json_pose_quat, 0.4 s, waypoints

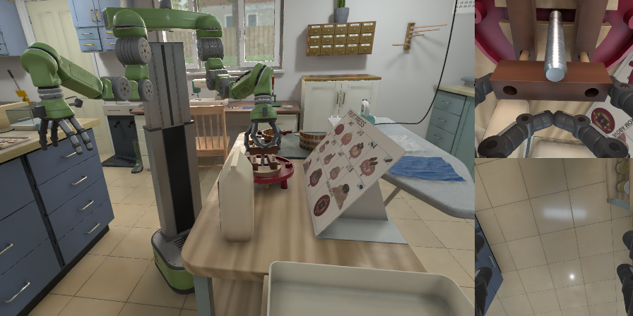R 394 -548 216, 0 0 -100, 84 55 0, 126, tips 18 -74 147, 18 74 147, -18 74 147, -18 -74 147. L 692 17 155, 28 -19 -94, 56 83 0, 94, tips 19 52 146, 18 -58 146, -18 -6 140, -18 6 140. Base. Camera 1333 -580 462, -75 55 -37, 60 80 -3
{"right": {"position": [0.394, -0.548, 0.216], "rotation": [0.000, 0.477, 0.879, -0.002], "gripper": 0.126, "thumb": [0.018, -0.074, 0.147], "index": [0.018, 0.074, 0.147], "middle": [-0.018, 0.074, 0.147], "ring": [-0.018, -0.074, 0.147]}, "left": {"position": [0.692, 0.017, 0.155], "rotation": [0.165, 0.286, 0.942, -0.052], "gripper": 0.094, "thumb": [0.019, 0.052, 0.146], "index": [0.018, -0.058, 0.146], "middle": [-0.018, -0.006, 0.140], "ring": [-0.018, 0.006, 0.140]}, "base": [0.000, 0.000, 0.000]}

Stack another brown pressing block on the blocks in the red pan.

{"right": {"position": [0.393, -0.548, 0.216]}, "left": {"position": [0.694, 0.019, 0.149], "gripper": 0.079, "thumb": [0.019, 0.022, 0.142], "index": [0.018, -0.012, 0.141], "middle": [-0.018, -0.001, 0.138], "ring": [-0.018, 0.001, 0.138]}}
